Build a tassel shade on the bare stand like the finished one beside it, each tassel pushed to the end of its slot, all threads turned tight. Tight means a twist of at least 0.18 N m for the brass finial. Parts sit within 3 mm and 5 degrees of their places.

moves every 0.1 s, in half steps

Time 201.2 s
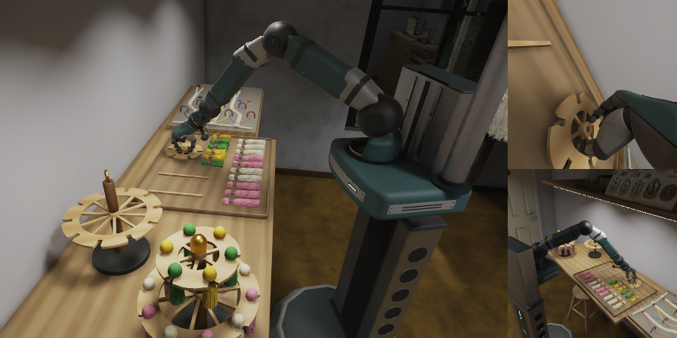C531 R441653549503593537400500508021t514522624i515572625m506544574e521539500

Rt501499501
hold
Rt501503501i500495500
Rt501504500
Rt500504500
Rt501505500i500495500
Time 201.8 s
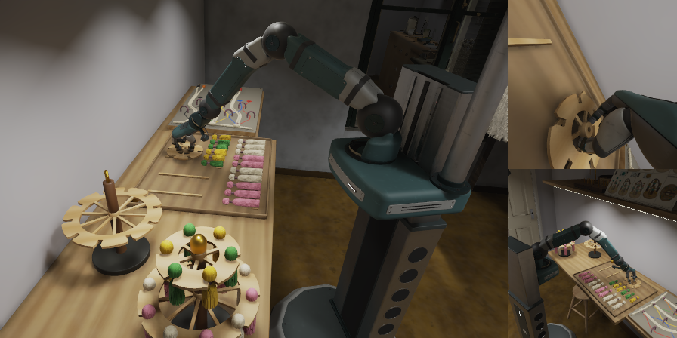C531 R441654549503593537400500508015t515525624i515568625m506544574e521540500

Rt500504500i500495500
Rt500504500i500495500
Rt500502499i500497499
Rt501507498i501493498m500500499
Rt501512496i502488496m500500497
Rt501514496i502486496
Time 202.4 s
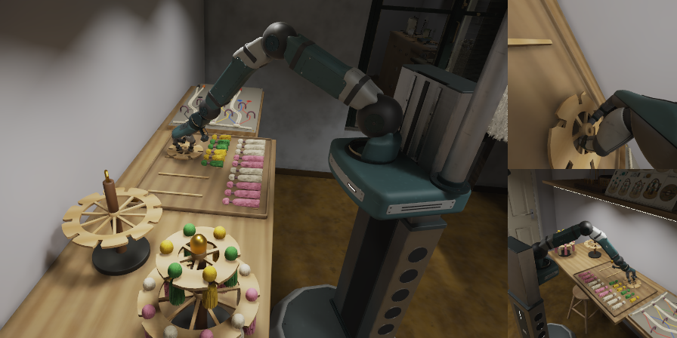C531 R441654549503593537400500508011t515528624i516565625m506544572e521540500

Rt501514496m500500497
Ri502486496m500500497
Rt501515496m500500497
Ri502486495m500500497
Rm500500497
R500498500i501485495m500500497
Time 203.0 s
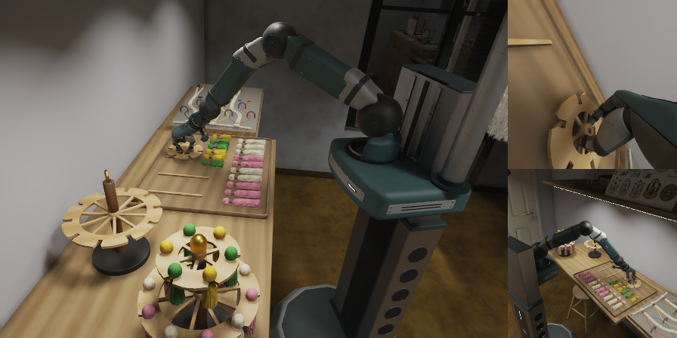C531 R441654549503593537400500508011t515528624i516564625m506544567e521540500

R500488500i501486496m500500497
R500476496
R500458480500498500500m500501498
R500444460500494500500
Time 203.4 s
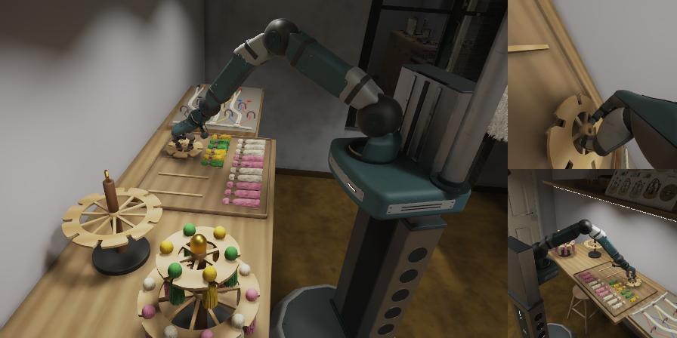C531 R441649547502593537400500507011t515529624i515564625m506544564e522536498

R498444432500490500500
R500452410500486498500
R502458400500484498500
R506458398500484500500
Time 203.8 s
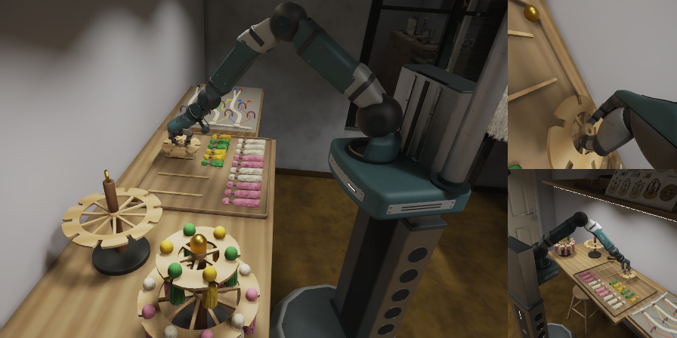C531 R441639531499593537400500498011t515529624i515564625m506545564e526525489

R510458396500484500500
R512458396500484500500
R516458396498484498500
R520458396498484498500
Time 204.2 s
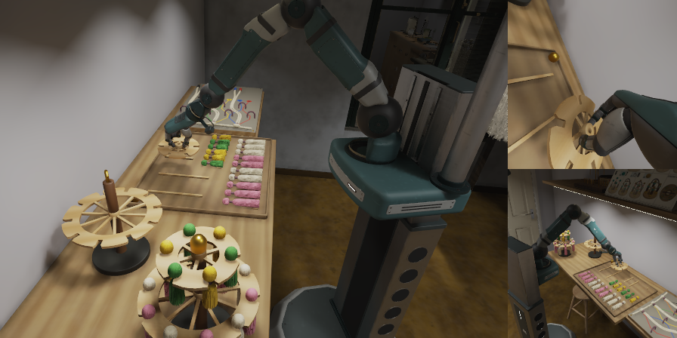C531 R444630510495593537401500486011t515529624i515564625m506545564e531515479

R524458398500482500500
R528458398500482500500
R532456400500482500500
R534454402498482498500
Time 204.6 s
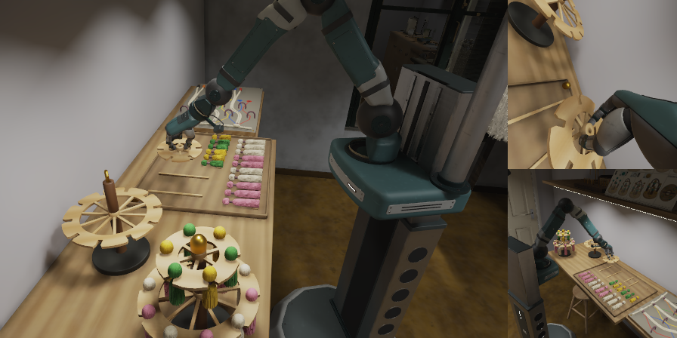C531 R450621490490593537404500474011t515529624i515564625m506545564e540506470

R536454402498482498500
R536454404498482498500
R536452404500480500500
R534448404500480500500
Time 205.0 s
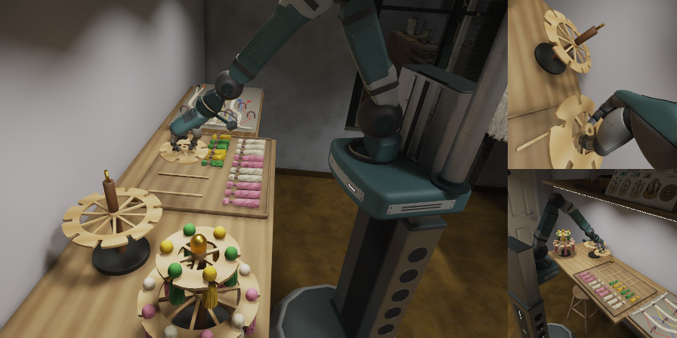C531 R457611470485593535408500461011t515529624i515564625m506545563e552499462

R530448402498480500500
R522446402498480498500
R506446400500478498500
R490446400500478500500
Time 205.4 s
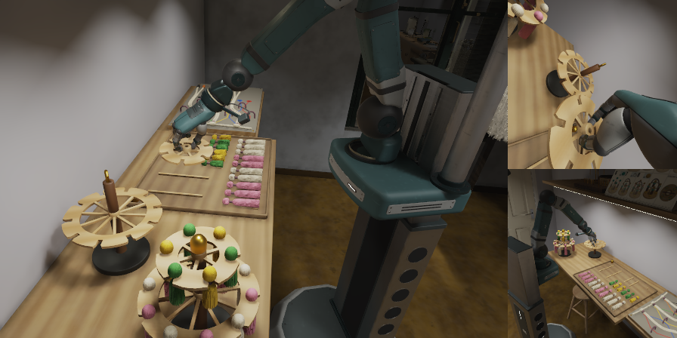C531 R462600451481593532415500448011t515529624i515564625m506545563e562495458

R468452404498480500500
R448458410498484500500
R430468418498486500500
R420474426500490500500
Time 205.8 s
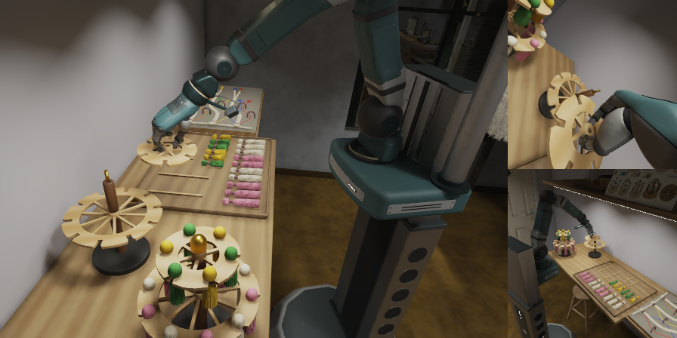C531 R452592433477593529422500438011t515529624i515564625m506545563e558496454

R416476430500490500500
R416478430500492500500
R416482428498492502500
R422488428498492502500
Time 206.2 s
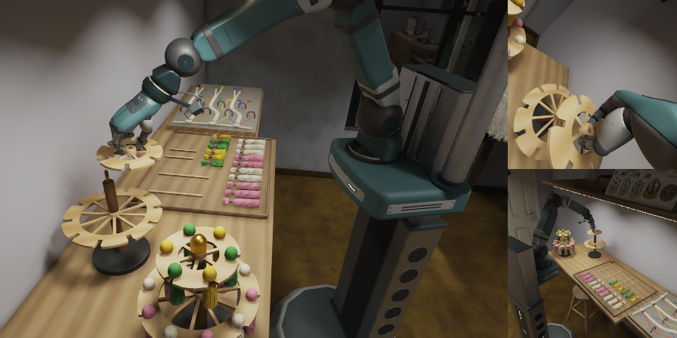C531 R434587419476593528426501433011t515529624i515564625m506545563e545503448

R444506446500494502500
R466522468500496502500
R486520486
hold
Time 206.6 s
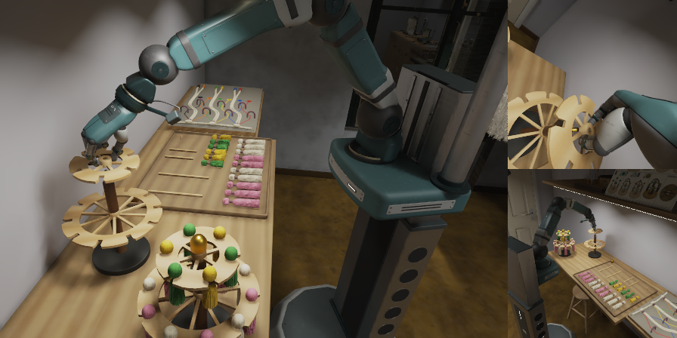C531 R426590411474593527428500431011t515529624i515564625m506545563e537510444

hold
hold
hold
R500502500498502498500
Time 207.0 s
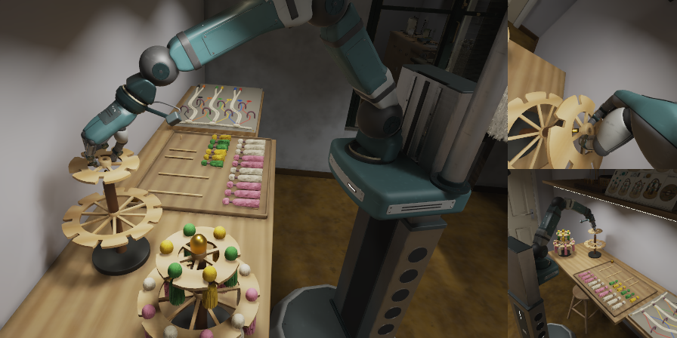C531 R426590411474593527428500431011t515529624i515564625m506545563e537509444

R498502500496506496500
R496506500494510494500t500515496i503485495m500500499
R496508500492510494500
R498510500494508496500
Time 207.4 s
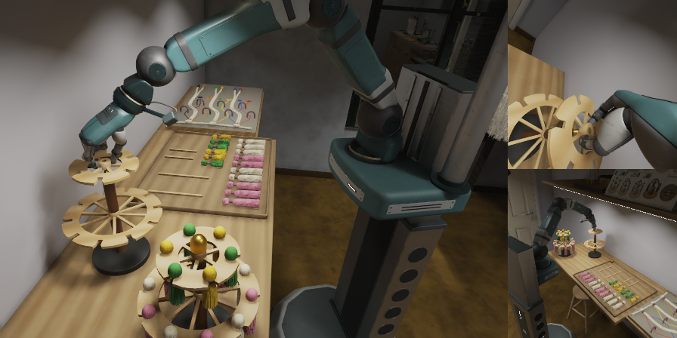C531 R425591411479595525424500435011t515529624i516564625m506545563e535511444

R500510500498504498500
R500510502
R500508502
R500508500
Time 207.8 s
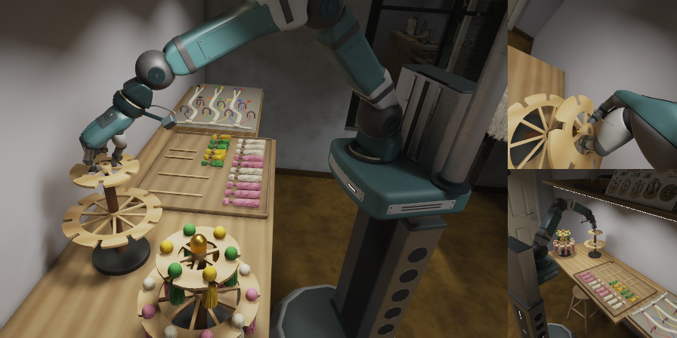C531 R425593411480595524423500436011t514529624i516564625m506545563e535511444

R500508500
R500508500
R500506500
hold
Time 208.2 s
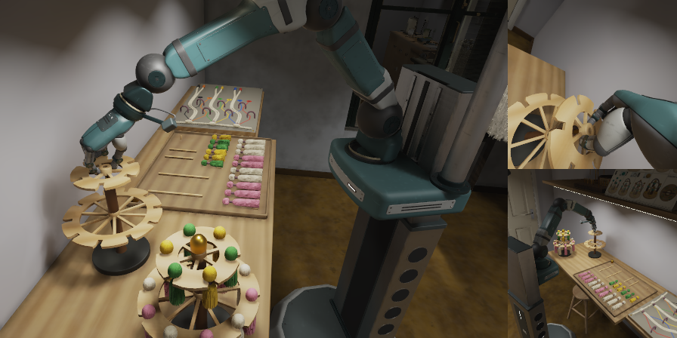C531 R425595411480595524423500436011t514529624i516564625m506545563e534512444

hold
hold
R500514500t502515496
R500526500
R500526500
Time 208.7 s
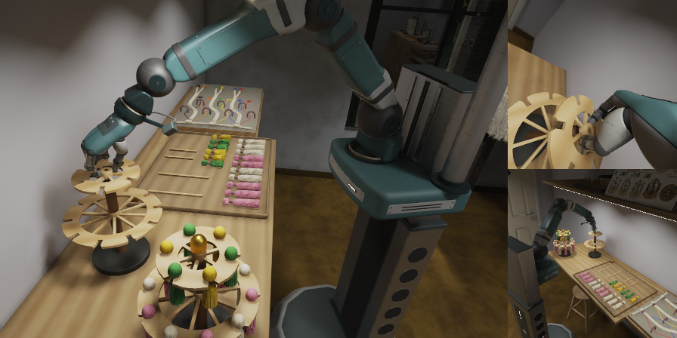C531 R425598411480595524423500436011t514529624i516564625m506545563e533512443

R500516500
R500508500
hold
R500500500
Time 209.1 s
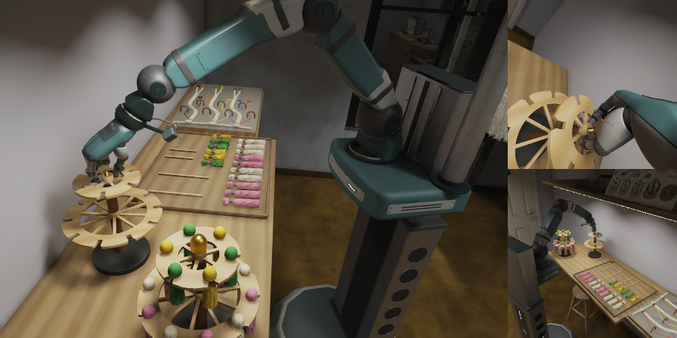C531 R425600411480595524423500436011t515529624i516564625m506545563e533513443

hold
Rt503515496i501486496
hold
Rt501508498i500493498
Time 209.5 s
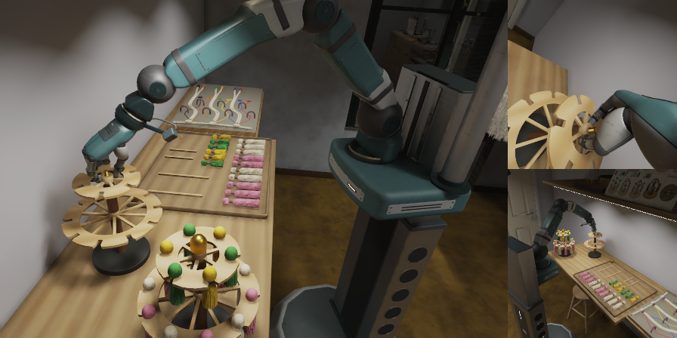C531 R425600411480595524423500436011t516529624i515565625m506545563e533513443

Rt499500500i501500500
Rt499498500i501502500
Rt499496500i501504500
Rt500496500
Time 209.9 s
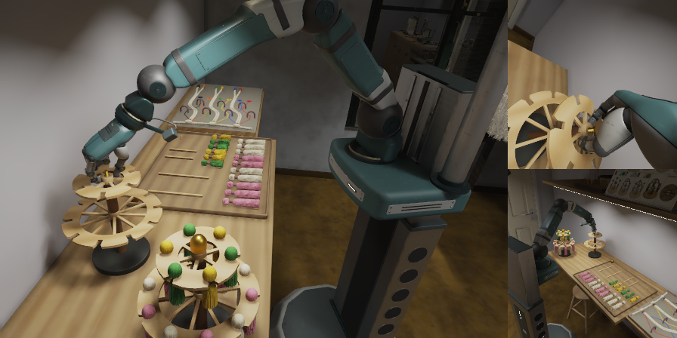C531 R425600411480595524423500436016t515526624i516568625m506545563e533513443

hold
Rt500498500m500499505
Ri499501500m500499506
Ri499501500m500500506
Rm500500506
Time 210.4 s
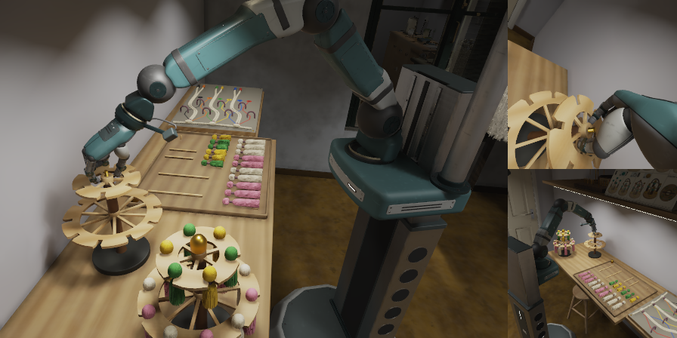C531 R425600411480595524423500436018t515523624i515570625m506544568e533513443

Ri500501500m500500506
Rm500499504
Rm500500502
R502494498m500500501
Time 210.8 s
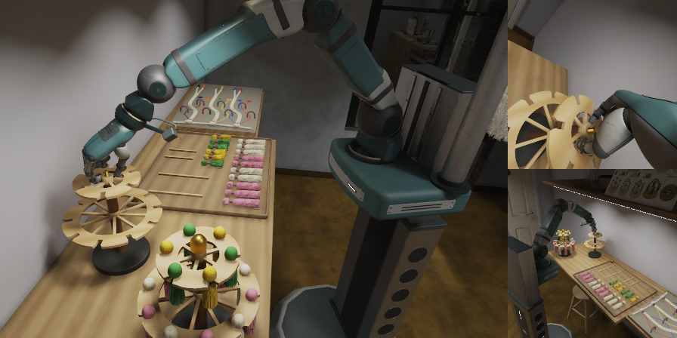C531 R425600411480595524423500436019t515523624i515571625m506543573e533513443

R504482496
R506466494500500500500
R510452492
R504454512498506498500
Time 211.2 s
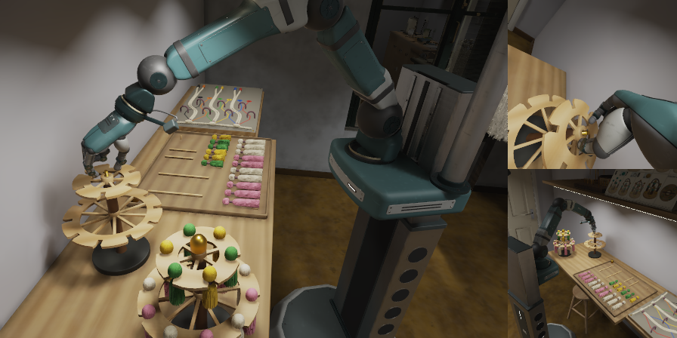C531 R426594409480595523423500436019t515523624i515571625m506543574e535511443

R494472550494516498500
R486498584490526498500
R482518600488532498500
R482528606488534498500
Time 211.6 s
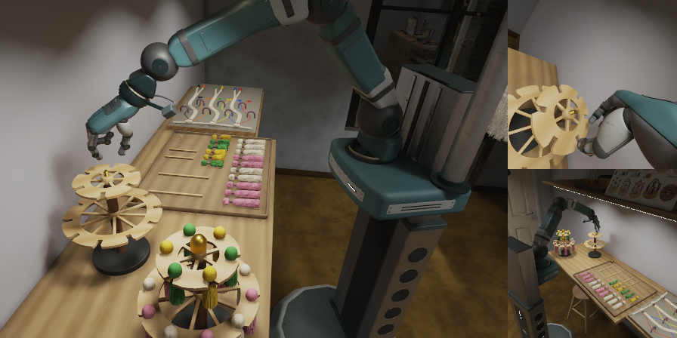C531 R425592423485597520414497449019t515523624i515571625m506543574e536509449

R484534610488532498500
R488532612490532500500
R492532614488534500500
R496532612488534500500
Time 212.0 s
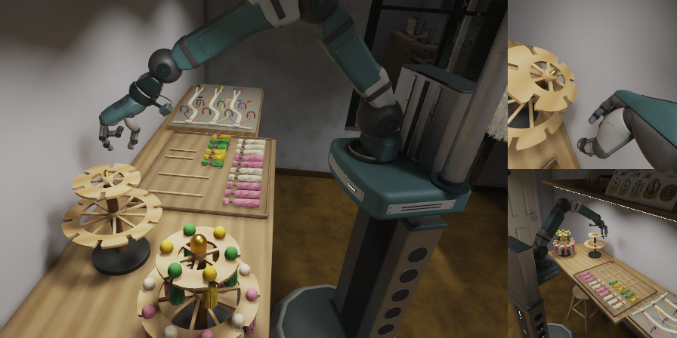C531 R422598445490598515404494472019t515523624i515571625m506543574e534510456

R500534612488534500500
R504532614490532502500
R506530614490532502500
R510530614488534502500
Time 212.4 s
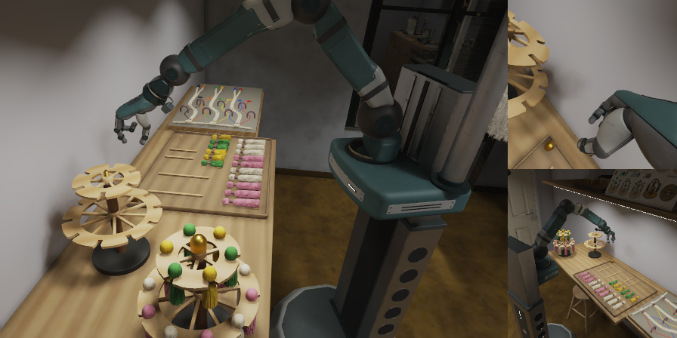C531 R423605468492599508400492495019t515523624i515571625m506543574e532511464

R514532612488534502500
R518532610488534502500
R522532610488534504500
R526530610490534504500
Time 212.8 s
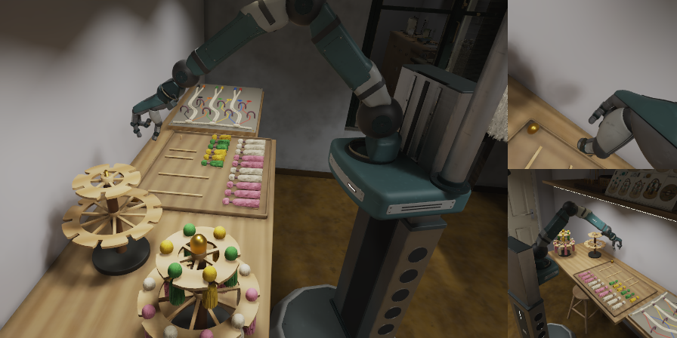C531 R426612489491600501403491521019t515523624i515571625m506543574e531513472

R530532610490532504500
R534532610490532504500
R536532608490534504500
R540530606488534504500
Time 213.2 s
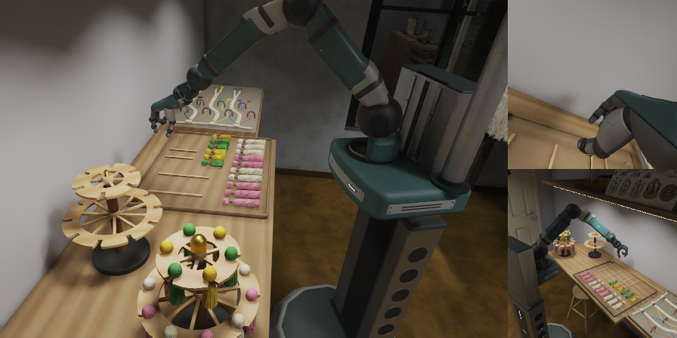C531 R432619511488599495411491544019t515523624i515571625m506543574e531515480

R544530604490534506500
R548532602490534506500
R552532600490534506500
R554530600490534506500
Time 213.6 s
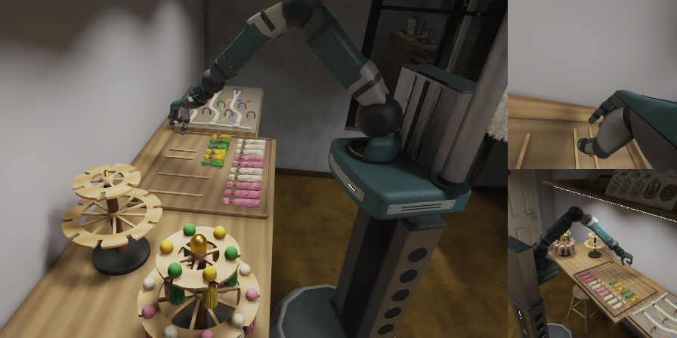C531 R441625531482598491424492565019t515523624i515571625m506543574e533518489

R558530598492532508500
R562530596492532508500
R564530594490534508500
R568532590490534508500
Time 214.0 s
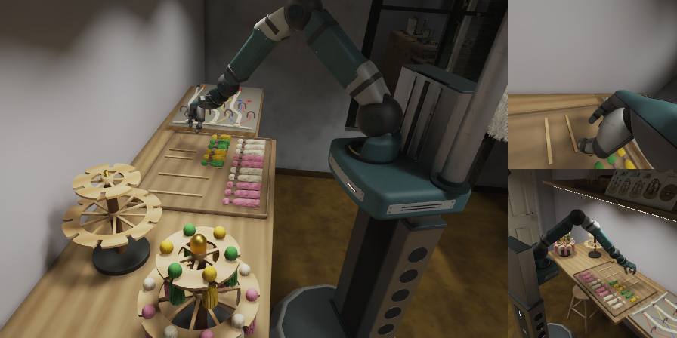C531 R453631550475596489442494581019t515523624i515571625m506543574e535520498

R570532588492534508500
R574530586492532508500
R576530584492534508500
R580530582492534510500
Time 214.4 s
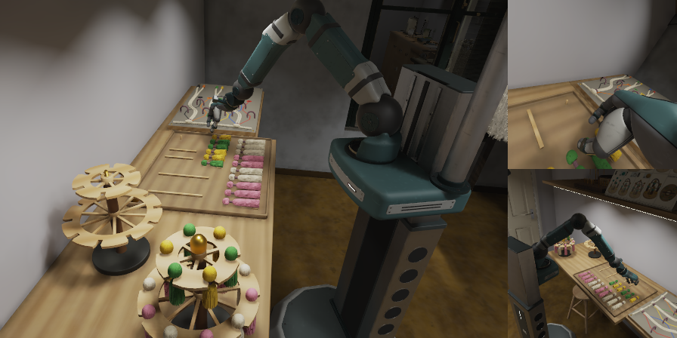C531 R467637568466594490464497593019t515523624i515571625m506543574e539524507

R582530578494534510500
R576528568494530508500
R562520552496522506500
R540512532498514504500
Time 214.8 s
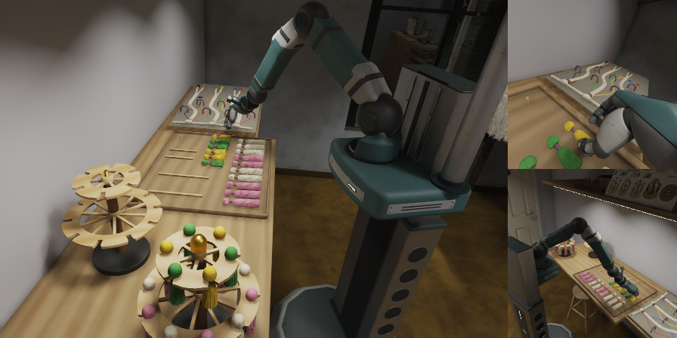C531 R481643581459591493484500599019t515523624i515571625m506543574e544527515

R520504516
R506502506500502500500
R502500502
hold
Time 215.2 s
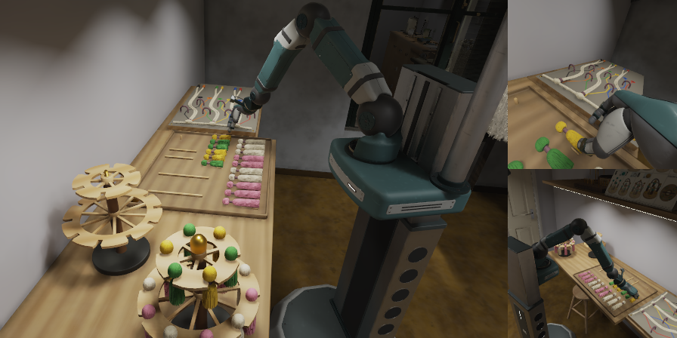C531 R483644583457590494487500599019t515523624i515571625m506543574e545528516

R498506498t501502500i500498500
R492516498t501506499i501494499m500500498
R488530496500498500500t501502500i500498500m499500500
R484540496t500499500i500501500m500500501
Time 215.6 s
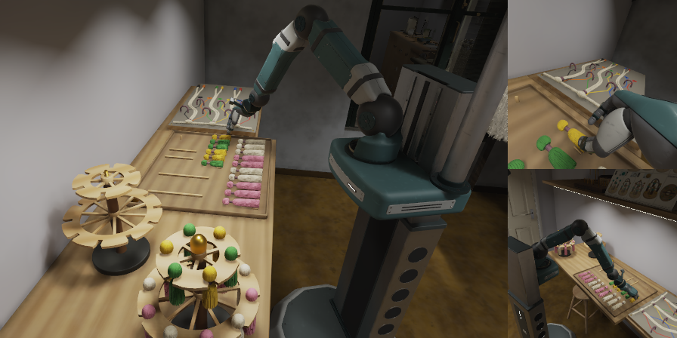C531 R482647583457590494486500599013t516527624i516567625m506543573e544530517

R484540496500498502500
R484534496i499501500
R490526496500498500500
R494516498
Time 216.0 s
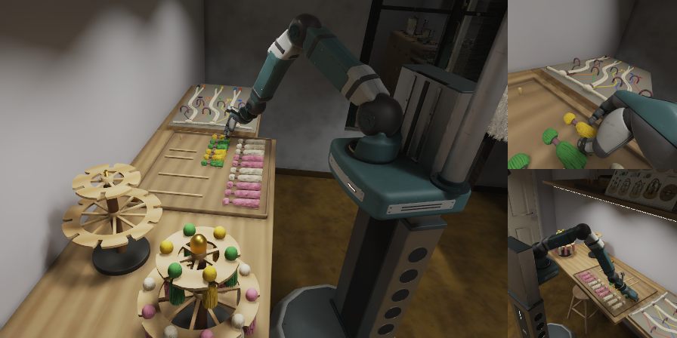C531 R479654582457590493485500599017t515524624i515570625m506543574e541536519

R496510500
R498504500
hold
Ri500501500
hold
Rt500504500i500496500
hold
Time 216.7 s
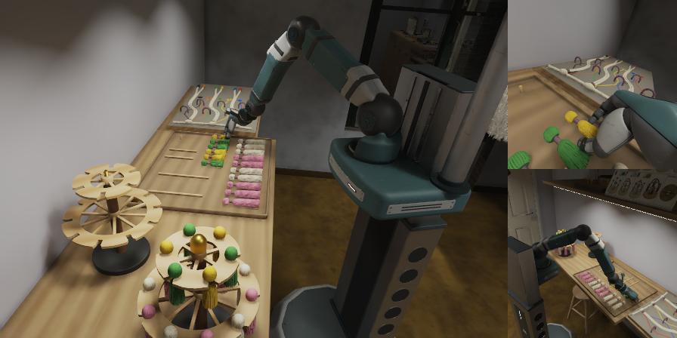C531 R479655582457590493485500599016t515525624i515569625m506543574e540537519

hold
Rt500503500i500496500
Rt500503500i500496500
Rt500503500i500496500
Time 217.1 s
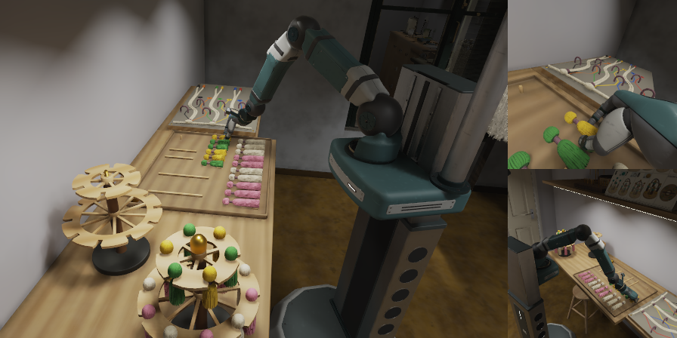C531 R479655582457590493485500599010t515528624i515564626m506543574e540537519

Rt500503499i500497499m500500499
Rt500508498i501492498m500500497
Rt501512497i502488496
Rm500500497
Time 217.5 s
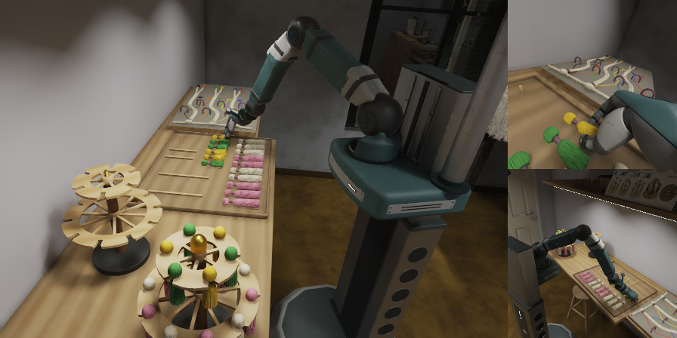C531 R479655582457590493485500599009t515530624i515563625m507544572e540537519

Rt501513496i502488496m500500497
Rm500500497
Rm500500497
Rt502512497m500500497
hold
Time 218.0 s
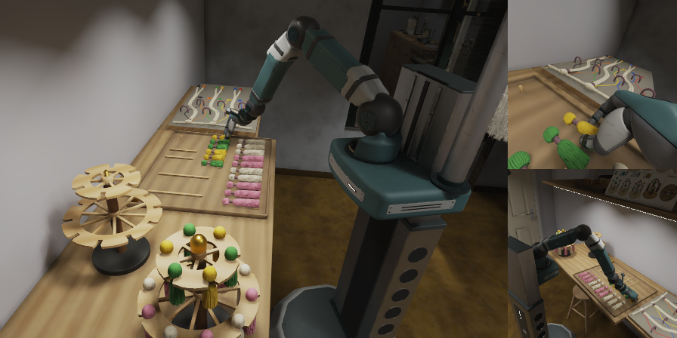C531 R479655582457590493485500599008t515530624i515563625m507544568e540537519

R500494500m500500497
R500482500
R490466492502498502500m500500497
R474450478502498506500
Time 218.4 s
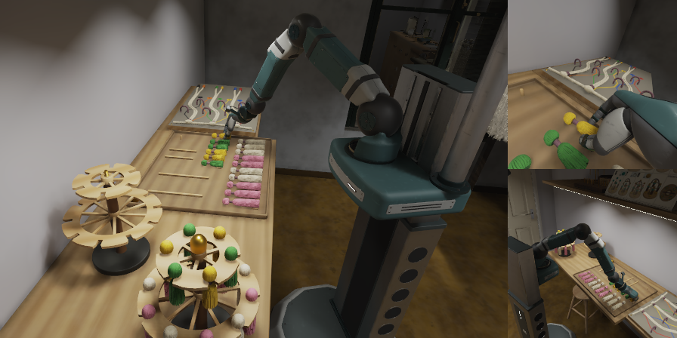C531 R478652582457590493484500599008t515530624i515563625m507544565e541534518

R452450458504496512500
R434460440504494518500m500501499
R424472428506494522500
R422474420504492524500
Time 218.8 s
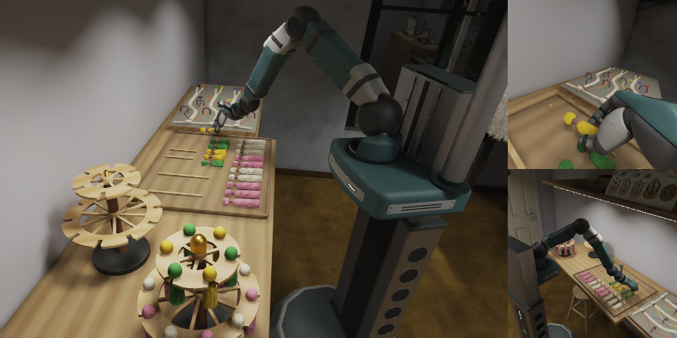C531 R466643571447585494481495598009t515530624i515563625m507544563e537530511

R426472416504492524500
R430470412502490526500
R434472408500490526500
R438470406500490526500
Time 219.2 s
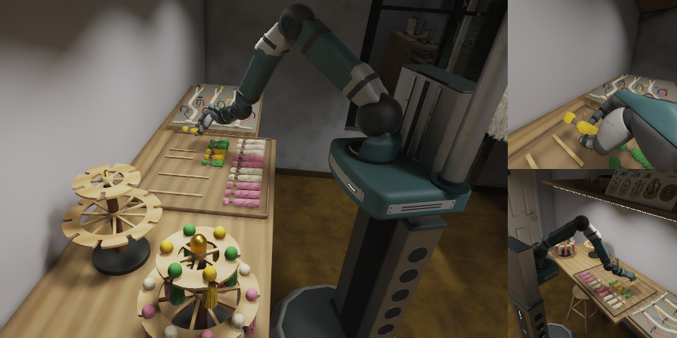C531 R451637554433574492476489597009t515530624i515563625m507545563e532528503

R442470404498490526500
R448472402498488524500
R452472400496488524500
R456472396496488526500
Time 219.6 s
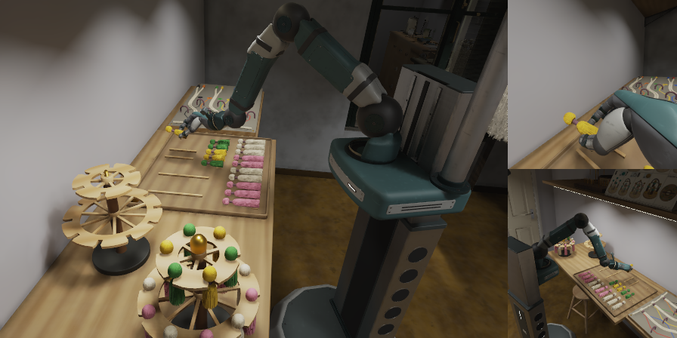C531 R440630534422561485471486595009t515530624i515563625m507545563e527527495

R460472394494486526500
R468476392494486526500
R472476390492486526500
R478478388490484526500
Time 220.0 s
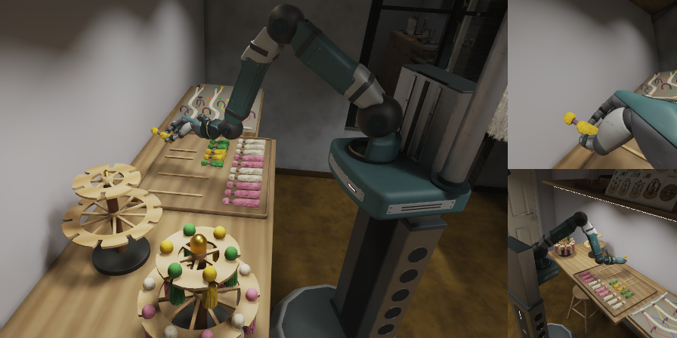C531 R433624512414545475465484592009t515530624i515563625m507545563e522527486

R484478388490484526500
R490480388490484526500
R494482388488482526500
R500484386486482524500
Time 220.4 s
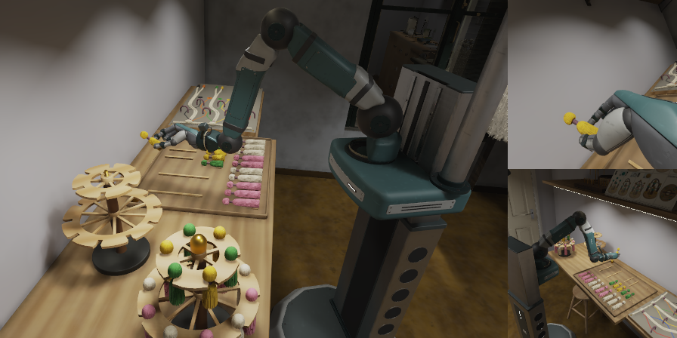C531 R431619489411527462457484589009t515530624i515563625m507545563e518529477

R508484386486480524500
R514486386484480524500
R520488388484478524500
R524488388484478524500
